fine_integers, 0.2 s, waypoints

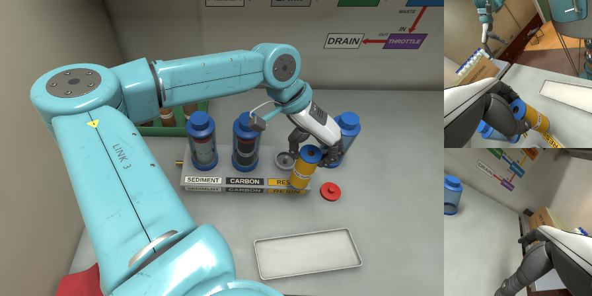R 460 -105 258, 0 0 -100, 100 0 0, 96, tips 15 -12 123, 21 106 124, 4 106 125. L 417 274 206, 0 -1 -100, -23 97 -1, 36, tips 15 -22 124, 21 -74 125, 3 -74 124. Base. Camera 71 256 671, 48 32 -82, 53 -85 -2
46034,-10546,25799,-22210,-22216,6,9600,1501,-1200,12308,2122,10562,12426,403,10632,12533,41689,27360,20590,3678,-31148,106,3633,1530,-2245,12418,2062,-7368,12520,346,-7388,12449,0,0,0

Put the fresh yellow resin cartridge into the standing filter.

46033,-10545,25796,-22206,-22218,13,9600,1500,-1198,12309,2123,10560,12426,403,10630,12534,48132,32401,19203,7468,-30539,36,2172,1848,-5290,11373,2010,-5158,11912,413,-6397,12151,5,5,5
